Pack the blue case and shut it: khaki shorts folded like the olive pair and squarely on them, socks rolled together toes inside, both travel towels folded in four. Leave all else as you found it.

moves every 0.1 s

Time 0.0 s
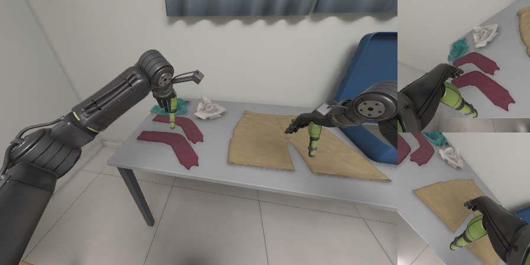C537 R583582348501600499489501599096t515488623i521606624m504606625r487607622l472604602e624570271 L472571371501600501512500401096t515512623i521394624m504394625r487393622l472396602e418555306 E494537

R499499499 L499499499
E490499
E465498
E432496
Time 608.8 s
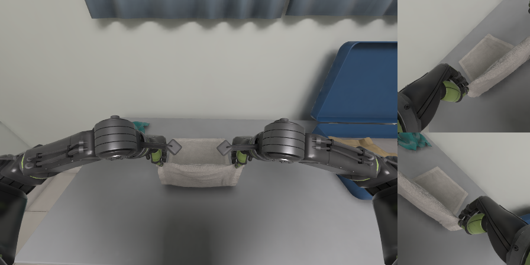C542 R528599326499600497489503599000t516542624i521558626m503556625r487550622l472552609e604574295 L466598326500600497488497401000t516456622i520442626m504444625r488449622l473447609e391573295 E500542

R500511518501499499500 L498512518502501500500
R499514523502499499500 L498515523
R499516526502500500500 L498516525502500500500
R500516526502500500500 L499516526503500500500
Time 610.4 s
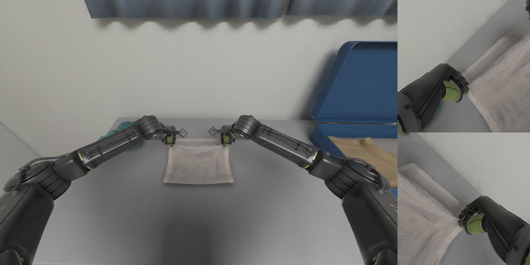C542 R528626373500600503488497599000t516542624i521558626m503556625r487550622l472552609e593584300 L465624372500600504486504401000t516456622i520442626m504444625r488449622l473447609e400584298 E500542

R500513527 L500513526
R500513526 L500513526
R500510521 L500510521
R500506515 L500506515
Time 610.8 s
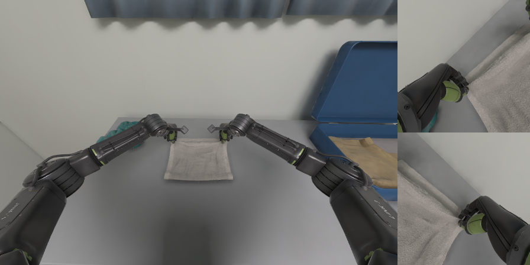C542 R528632383501600504488496599000t516542624i521558626m503556625r487550622l472552609e587585302 L465630382500600504486504401000t516456622i520442626m504444625r488449622l473447609e406585301 E500542

R500502507 L500502507
hold
R500499499501500500500 L500499498501500500500
L500499499
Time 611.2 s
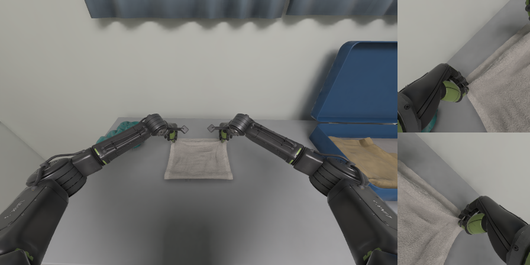C542 R528632384500600505488495599000t516542624i521558626m503556625r487550622l472552609e585585303 L465630384500600505486505401000t516456622i520442626m504444625r488449622l473447609e407586302 E500542

hold
hold
R500499502 L500499502
R500499505 L500499505e503496503
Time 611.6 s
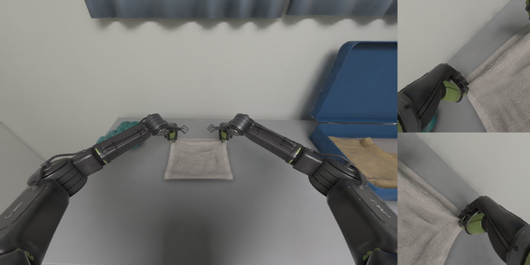C542 R528632385501600505488495599000t516542624i521558626m503556625r487550622l472552609e585585303 L465630384500600505486505401000t516456622i520442626m504444625r488449622l473447609e408586302 E500542

R500500508501501501500 L500500508501499500500
R500502510 L500502510
R500506508 L500506508499500500500
R499508505499500500500 L500509504
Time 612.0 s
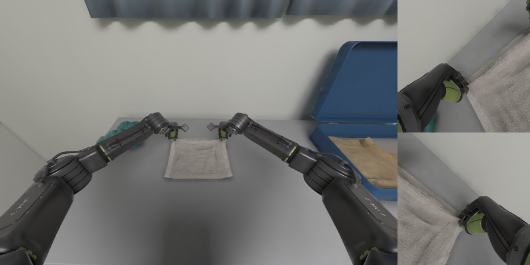C542 R528634389500600506489494599000t516542624i521558626m503556625r487550622l472552609e582586304 L465632388500600505487505401000t516456622i520442626m504444625r488449622l473447609e410585304 E500542

R500511501498500500500 L500511501498500500500
R500511499497500500500 L499512499497500500500
R500509498497500500500 L500509498
R500506497498500500500 L500506497498500500500
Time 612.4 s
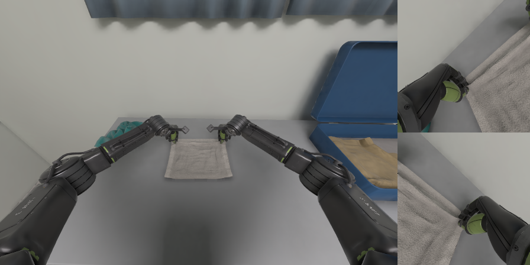C542 R528639389500600501489499599000t516542624i521558626m503556625r487550622l472552609e580587305 L465637388500600502487502401000t516456622i520442626m504444625r488449622l473447609e412586304 E500542

R500503497
hold
R500499499
hold
Rm501493497
Rt501519492i499485495m501494498r500501500l500502500 L500499499t501485493i500514495m501506497r500499500l500499500
Rt500504498i499494497m501499499r500506500l500506500 Lt500499499i500506498m500501499r500495500l500494500
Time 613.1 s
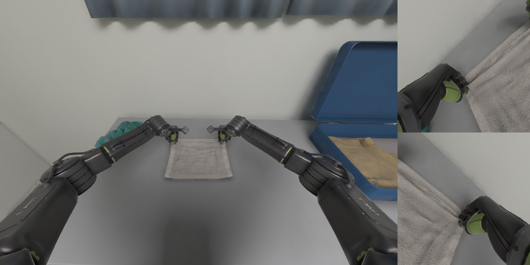C542 R528640389500600501489499599001t516542624i521558626m504557625r487550622l472552609e580587305 L465638388500600500487500401000t516456622i521442626m504444625r488449622l473447609e413586304 E500542

Rt499495501i499499499m500501500r500508500l500507500 Lt499508502i500501500m500498500r500492500
Rt499493501i500500499m500502500l500506500 Lt498509502i500500499m500497500l500494500
Rt499493501i500500499l500504500 Lt499509502
Rt499493500i500503500m500503500r500504500l500505500 Lt499507501i500497500m500496500r500496500l500495500
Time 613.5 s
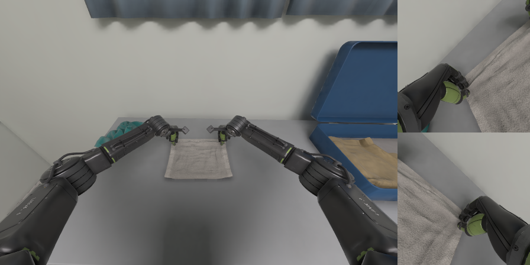C542 R528640389500600501489499599008t515535625i521558625m504558625r487558621l472560609e580587305 L464638388500600500487500401007t515464624i521442625m504442625r488441622l473440609e413586304 E500542

R500498499t500497500 Lt500503500
Rl500502500 L500498499m500498500
hold
Rt500498500i500503500m500503500r500503500l500503500 Lt500503500i500497500m500497500r500497500l500497500
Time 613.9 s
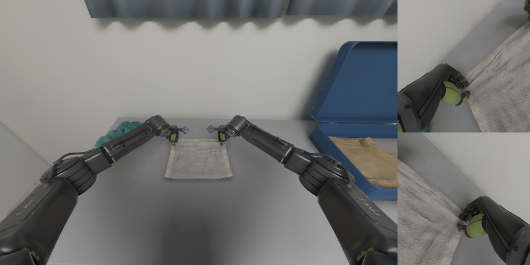C542 R528640389500600501489499599014t515532625i521561625m504561625r487562621l472564609e580587305 L465638388500600500487500401013t515468624i521439625m504439625r488438622l472436609e413586304 E500542

L500498499
R500498499t500498500 Lm500498500
hold
Rt500496500i500504500m500504500r500503500l500503500 Lt500503500i500496500m500497500r500497500l500497500
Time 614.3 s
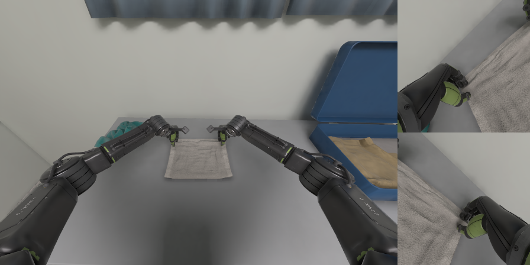C542 R528640389500600501489499599019t515530625i521564625m504564625r487564621l472567609e580587305 L465638388500600500487500401019t515470624i521436625m504436625r488435622l472434609e413586304 E500542

R500498499e499496502 L500498499
R500497499t500495500i500505500m500505500r500505500l500504500 L500497499t500505500i500495500m500495500r500495500l500495500
R501496499t500496500i500504500m500504500r500504500l500504500 L500496499i500496500m500496500r500496500l500496500
R500495499t500496500i500504500m500504500r500504500l500504500 L500495499t500504500i500496500m500496500r500496500l500496500
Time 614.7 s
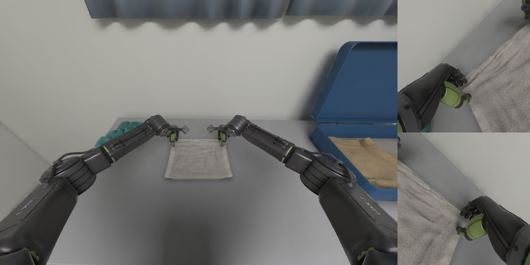C542 R528639389500600501489499599029t515525625i521569625m504569625r487569621l472571609e580586305 L465637388500600500487500401029t515475624i521431625m504431625r487431622l472429609e413586304 E500542

R500493499 L500493499
R500491498 L500491498
R502487496 L499487497
R502483494 L498484496
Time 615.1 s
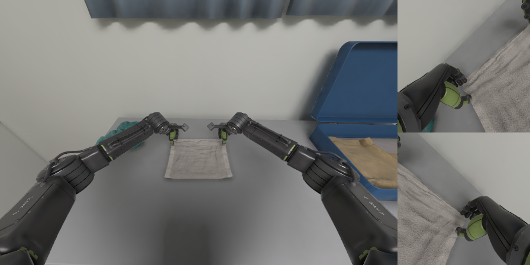C542 R528635388500600501489499599034t515523625i521571625m504572625r487571622l472573609e582585305 L464633387500600501487500401033t514477624i521429625m504429625r487428622l472427609e412585304 E500542

R502481494 L498481495
R503480494 L497480494
R501481495 L497480493500504500500
R498483497500499500500 L496482491500509500500
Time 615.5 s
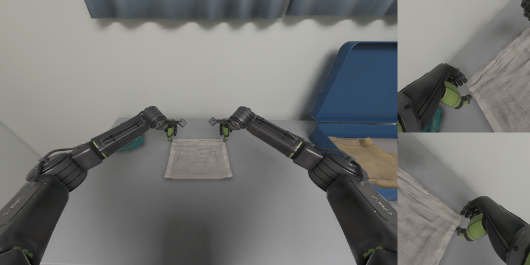C542 R529628386500600501489499599034t515523625i521571625m504572625r487571622l472573609e584583305 L463626386500600501485501401033t514477624i521429625m504429625r487428622l472427609e408582304 E500542

R494485498499498499500 L492483487500512500500
R490485497499498499500 L489484483500515499500
R486485497500498500500 L487485479499516499500e475491488
R483486498 L486486477499516500500
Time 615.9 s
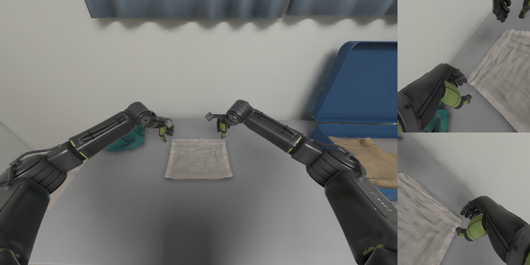C542 R524621385500600500486500599034t515523625i521571625m504572625r487571622l472573609e583580307 L458619377500600500462500408033t514477624i521429625m504429625r487428622l472427609e399579299 E500542

R485489498500499500500 L488488480500513500500
R489491499 L491490485500509499500
R495495499500499500500 L495495491499505500500
Re499496502
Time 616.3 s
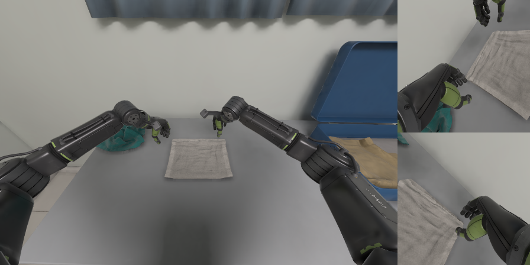C542 R520618385500600500485500599034t515523625i521571625m504572625r487571622l472573609e580578309 L455616372500600500451500413033t514477624i521429625m504429625r487428622l472427609e393577295 E500542

hold
hold
hold
R500499499
R498499500r500501500l500501500 L502499495501501500500t501501500l500499500
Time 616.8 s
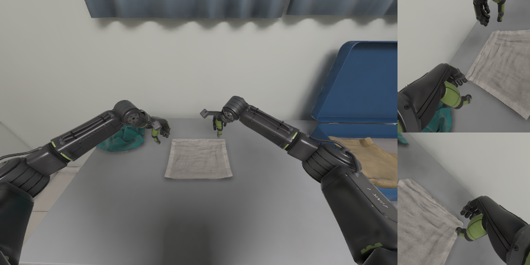C542 R520618385500600500485500599034t515523625i521571625m504572625r487571622l472573609e580578309 L455616372500600500451500413033t514477624i521429625m504429625r487428622l472427609e393577295 E500542

R493500501500501500500 L503500490501504500500
R486501502t500499500i500501500m500501500r500501500l500501500 L505501483502508501500t500502500i500499500m500499500r500499500l500499500
R480503503500501500500 L509502477503512501500t500501500l500499500
R479504503t501498500i500502500m500501500r500501500l501502500 L513504475503514501500t500502500i500498500m500498500r500498500l500498500
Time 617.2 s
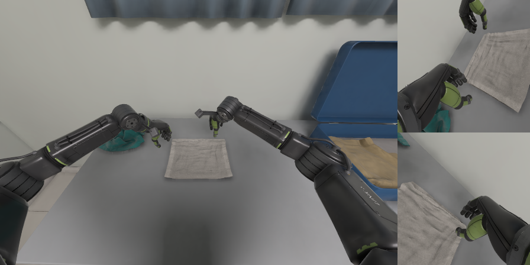C542 R514619387500600500486500599035t514522625i521572625m504572625r487573622l472574609e574578311 L457616366499600503441502419035t515479624i521428625m504428625r487428622l472426609e390578292 E500542

R480505503500501500500i500501500m500501500r500501500 L515506475503515502500
R482507504500502500500t500498500i500501500m500501500r500502500l500502500 L518507476503515502500t500502500i500498500m500498500r500498500l500498500
R483509504t500499500m500501500 L520507477504515502500i500499500
R485510503501502501500t500498500i500502500m500502500l500501500 L522507479504515501500t500502500i500499500r500498500
